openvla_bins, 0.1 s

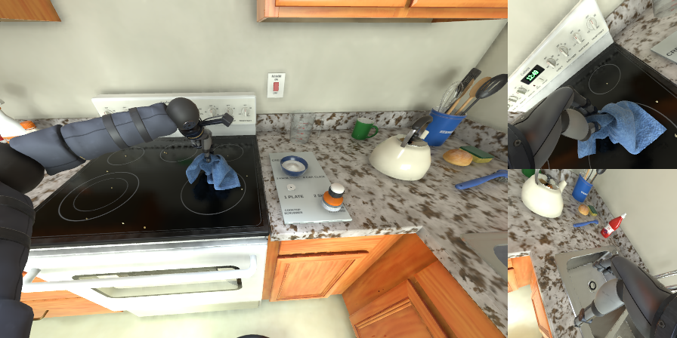R 573 149 220, 0 78 63, 75 -41 51, 96, tips 15 -12 123, 21 106 124, 4 106 125, -13 107 122, -28 104 102. L -161 -45 607, 0 78 63, 8 62 -78, 3, tips 13 -32 125, 23 -51 125, 6 -50 127, -11 -43 56, -22 -41 51. Base. Head 4 39. Camera 447, 0 -78 -63

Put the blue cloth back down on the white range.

128 128 128 128 128 128 255 128 128 128 128 128 128 128 128 128 128 128 128 128 128 128 128 139 137 128 128 128 0 128 128 128 128 128 128 128 128 128 128 128 128 128 128 128 128 128 128 128 128
